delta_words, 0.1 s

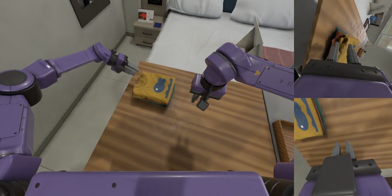R 199 416 261, 4 99 13, 95 0 -32, 20. L -69 516 513, 79 62 3, 62 -79 3, 29. Base. Head 0 57. Camera 608, 0 84 54, 100 0 0

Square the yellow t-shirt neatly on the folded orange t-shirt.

R right 0 L right 3 away 3 ccw 1 B500500500 E500500
